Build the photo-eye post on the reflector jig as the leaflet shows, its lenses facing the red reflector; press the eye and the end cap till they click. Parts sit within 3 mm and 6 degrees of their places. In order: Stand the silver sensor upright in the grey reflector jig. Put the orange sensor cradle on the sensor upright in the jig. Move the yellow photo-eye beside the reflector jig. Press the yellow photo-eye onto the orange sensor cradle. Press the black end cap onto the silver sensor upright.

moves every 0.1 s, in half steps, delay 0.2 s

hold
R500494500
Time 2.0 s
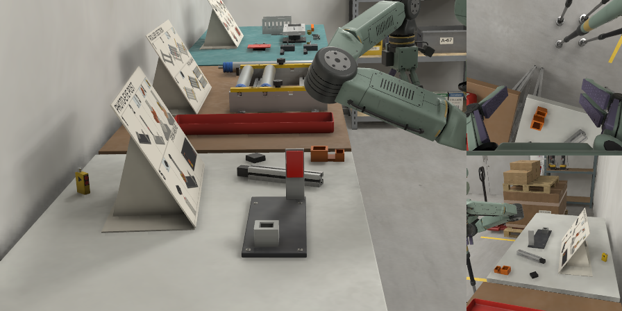C517 R602618713501600502520502402120e549585644

R500482500e500482500
R500468500e500468500
R500466500e498462499
R500476500e500474500
hold
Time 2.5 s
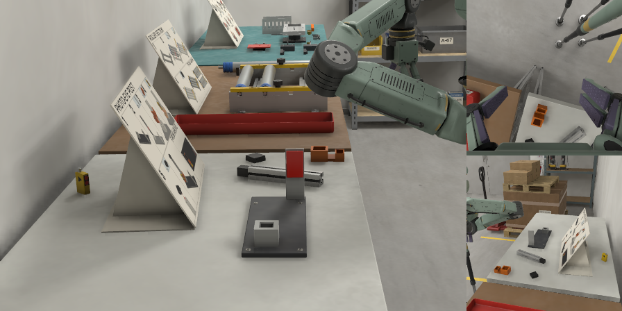C517 R602612713501600502520502402120e549580644

hold
hold
hold
R480506489505504505460
R459510475510510511460
R437514457513516514460e493512407
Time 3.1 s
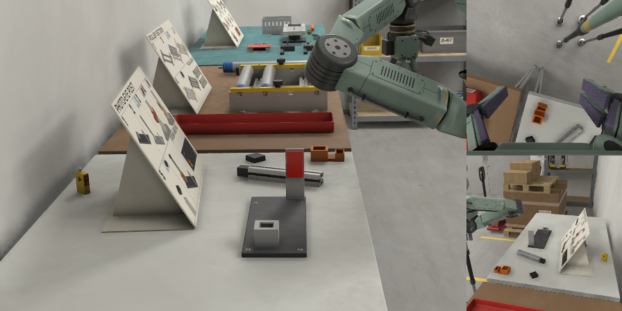C517 R601612712500600503519503402120e548579642

R423518447514518518460e500512382
R416516443513520522460e508514372
R412516440511520521460e523514365
R409514437509520521461e530520367
R411514438505520520500e536526377
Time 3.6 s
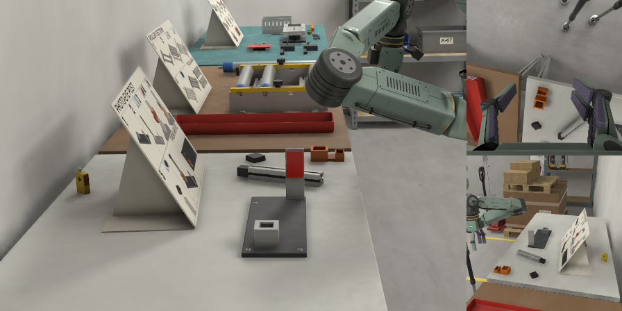C517 R583615701487598515502516401088e549583612

R410514440502520517500e541528391
R411516438500520516500e539544407
R411516438497520518500e543538414
R412520440494520515500e548522426
R412522440490520514500
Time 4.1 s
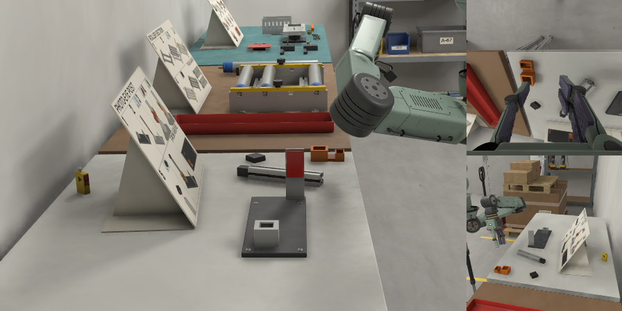C517 R559620684475594523481518404054e560593584

R412526442489518512500
R414536449487518511500
R424542460485516509500
R444542475486512507500
R466538489490510506500
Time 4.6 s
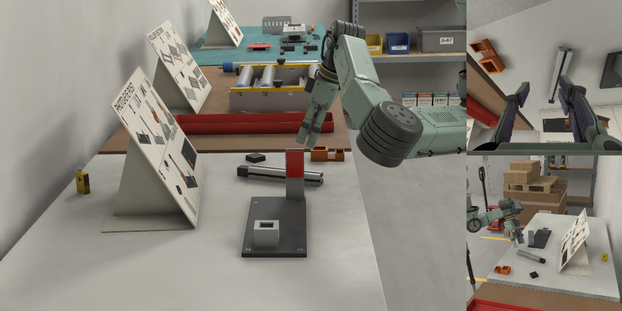C517 R535628668469593519461505408054e567602573

R484524498495506503500
hold
hold
hold
hold
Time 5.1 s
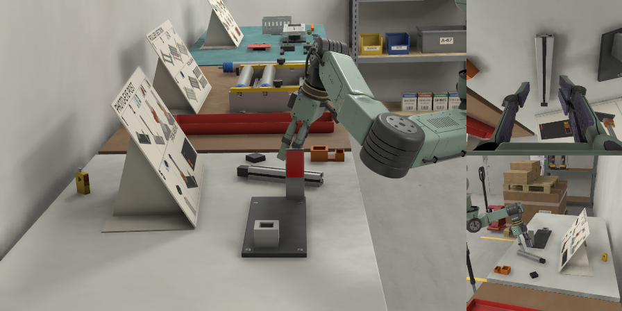C517 R530633666468593516457500410054e567604573

R495518505
R487536509
R483546510498500499500
R481544508
R486538507
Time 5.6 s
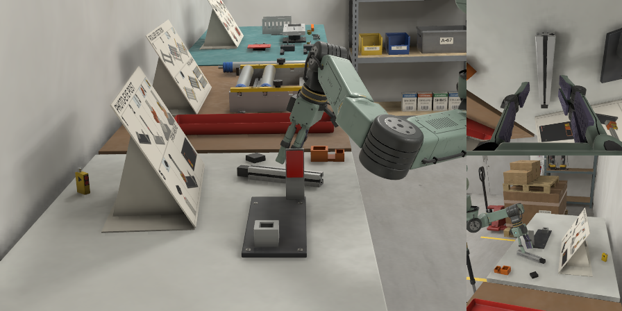C517 R528638668468593516457500410054e566606573

R490530506
R495516503
hold
hold
R500500500500500500463
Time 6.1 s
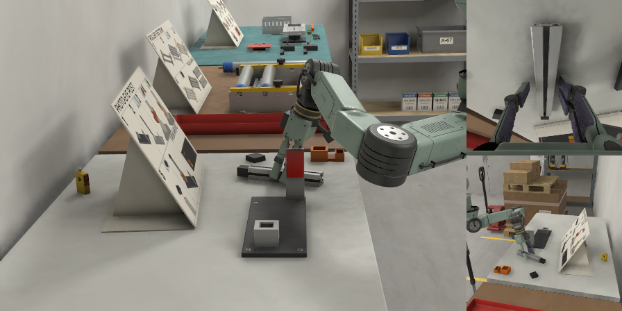C517 R525646669468593515457500410054e565609574

hold
hold
hold
hold
hold
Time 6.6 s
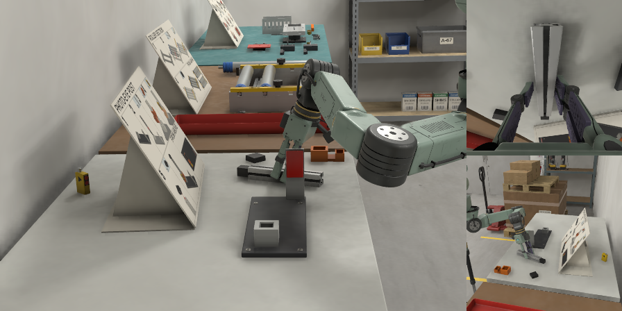C517 R525646669468593515457500410031e565609574

hold
hold
hold
hold
R499476498e501494498
R498450493500498500500e500480500
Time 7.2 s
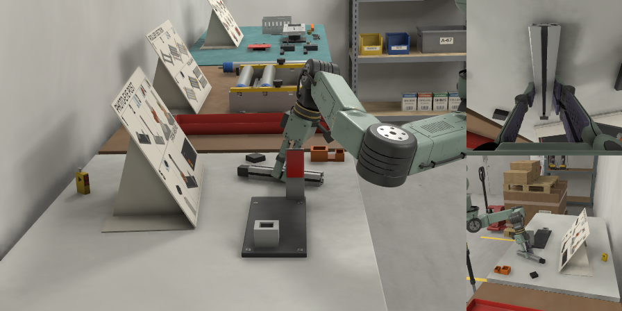C517 R525646669468593515457500410030e565609574

R498430485501486496500e499466504
R500426477502472492500
R499434473504464491500
R497442470504462491500e516442494
R496450468504462493500e525430492
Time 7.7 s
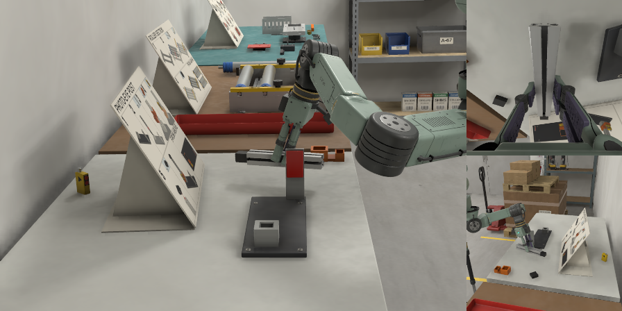C517 R525631665469594512470502405030e566601575

R496454468503462495500e525440492
R496458468503462495500
R496460466503460495500
R496462466505460497500
R496466466504462499500
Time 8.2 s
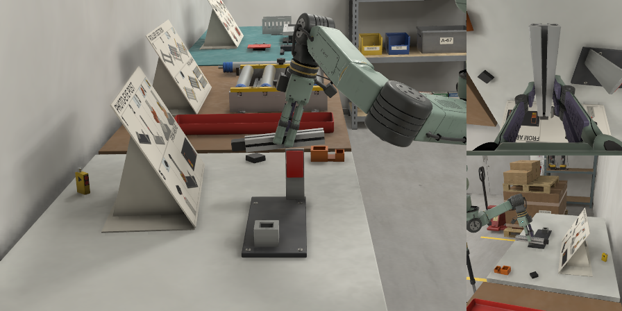C517 R524618656473596505509507401030e571587573

R496468466504462499500
R497470464506460500500
R497472464506460502500
R495472464506462502500
R494474466505462503500
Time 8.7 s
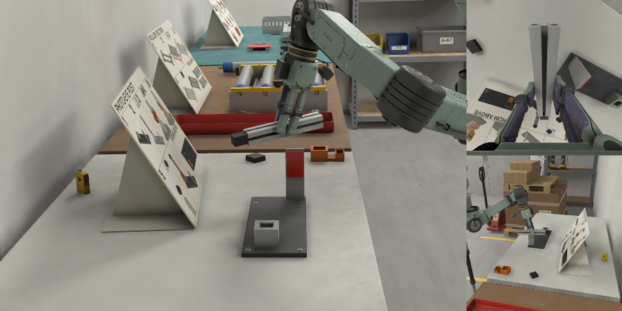C517 R523610648473596500541512409030e577581570

R496476466507462506500
R496476466509462506500
R496476466509462506500
R494478466509462506500
R494478466510464509500
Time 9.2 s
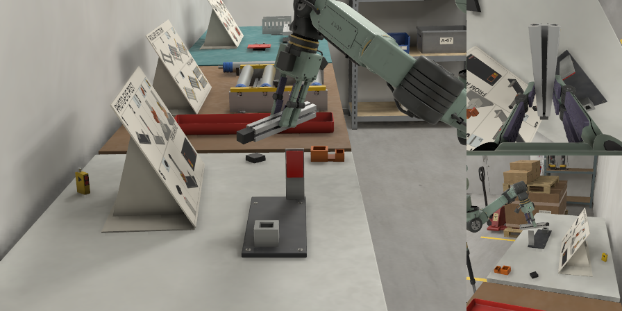C517 R522604638470595497569519430030e584577567

R495480464510464509500
R497482464510464509500
R496482466512464511500
R496482466513464512500
R496482466515466512500
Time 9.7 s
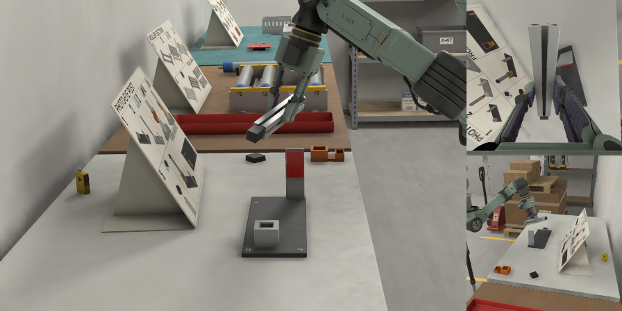C517 R521598628463593494587532462030e592575563

R495484464515466512500
R495486464515466512500
R494486466515466512500
R496486466517468513500
R497486464519470515500e528520480
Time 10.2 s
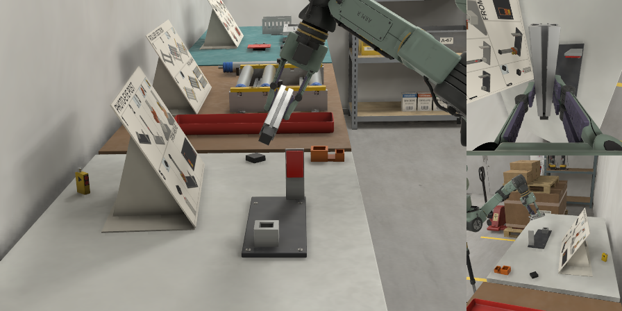C517 R520595620456589494589544493030e600576559

R495488462521468516500
R495490464519470513500
R495490464521472514500
R495490464521472516500
R495492462523472516500
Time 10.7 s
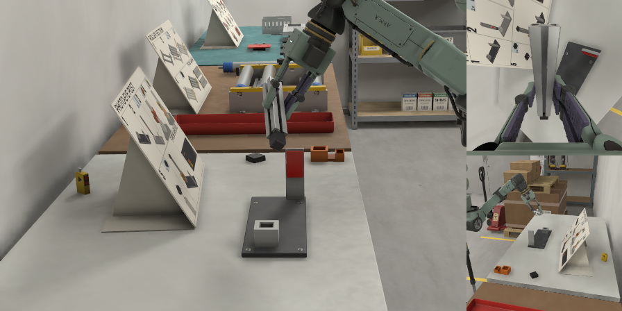C517 R518592610446584496581553526030e608582554

R494492466523472516500
R495494464525472517500
R495496462527474517500
R495496462527478517500
R495498462527478517500
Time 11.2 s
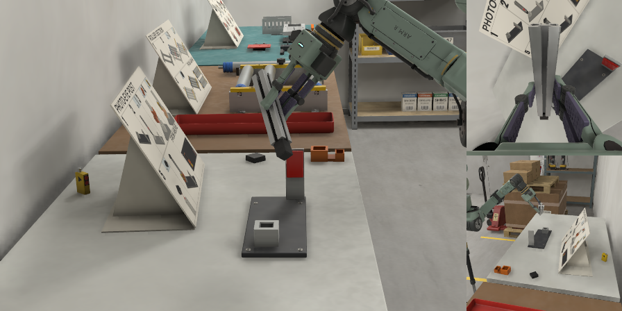C517 R517590601435576498562555557030e616590549

R495500462527478517500
R495502462527478517500
R496506460529480516500
R495508462531482516500
R494512461530482518500
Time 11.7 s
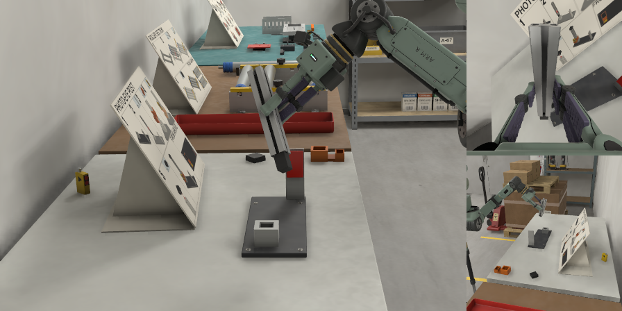C517 R516590590424565501540545580030e624603546

R495518462530482518500
R497524464530484518500
R496528466531486516500
R495534470533488517500
R496538476531490516500
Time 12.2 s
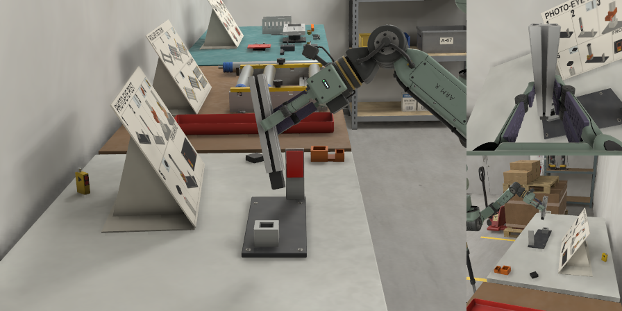C517 R514596579413549506519522596030e632622545

R498536485525490515500
R500532492520494511500
R501530496514496508500
R499532496509498504500
R498522499
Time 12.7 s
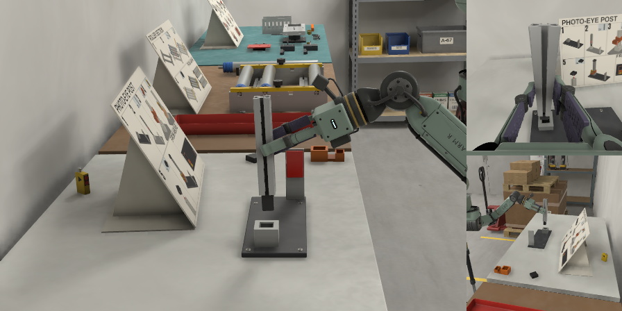C517 R514604575408537509510503599030e636642550

hold
hold
hold
R501504498502498501500
R501510498
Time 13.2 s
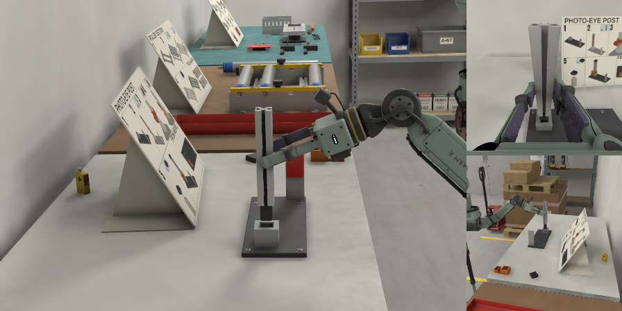C517 R513608575407536509510501600030e637645551

R500518500
R500522500
R500530500
R500534500
R500534500
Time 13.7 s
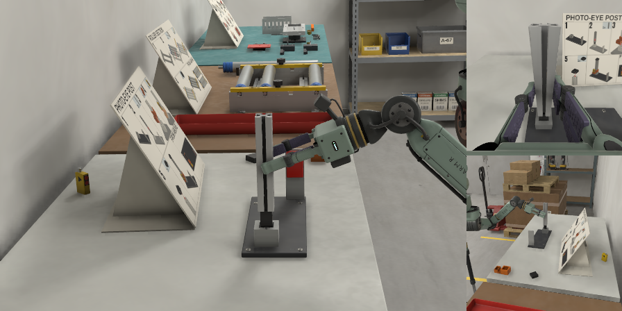C517 R513613575407535508509500600030e638649553

R502528501
R502516501
R500504500
R500500500501500498500
hold
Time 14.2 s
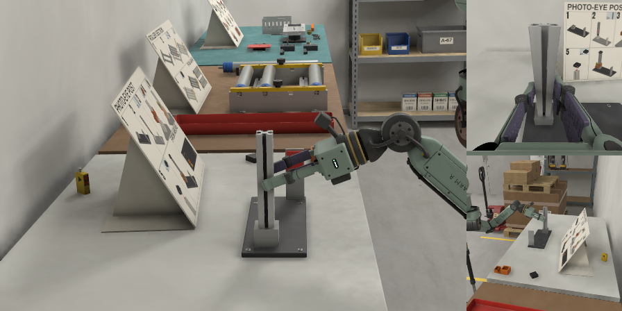C517 R513619575407535509509500600030e639654556

R500502500500500500513
hold
hold
hold
R502498501
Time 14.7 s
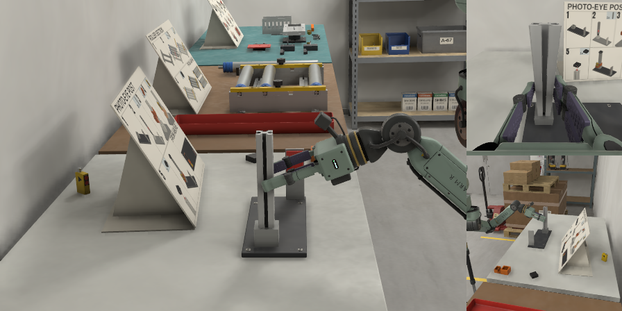C517 R513619575407535509509500600042e639654556

R515494498
R532488496
R549482494
R557478494
R547482496
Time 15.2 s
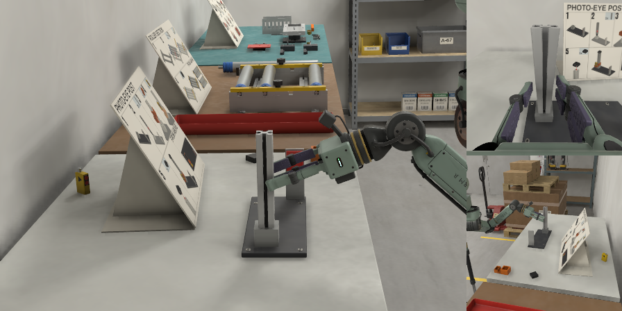C517 R518617574407535508509500600043e644654556

R536486497
R519494499
hold
hold
hold
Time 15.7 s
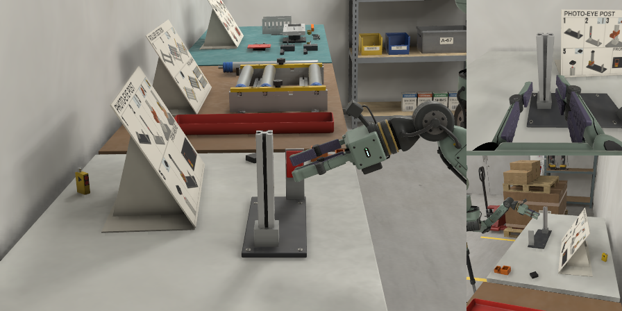C517 R527614573407535508509500600043e650654557

R516494508498500491521
R532490521499500481500
R545490543497500472500
R548494562496500466500
R551494581495500462500
